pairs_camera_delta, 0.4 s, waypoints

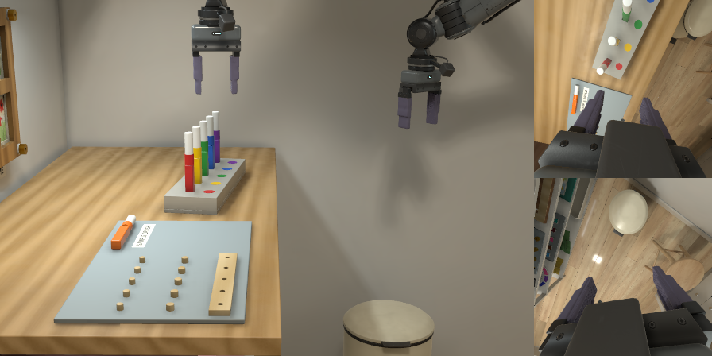R 366 -138 1752, -1 97 24, 77 -15 62, 94. L -102 -181 1453, -1 97 25, 99 -2 12, 60. Base. Camera 437, 0 -97 -25

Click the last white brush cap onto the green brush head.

R: position x=+0 y=+0 z=+0 | L: position x=+5 y=-8 z=-7 rotation rx=-0.2 ry=+0.0 rz=-0.2 | base forward=+0 left=+0 turn_left=+0.0
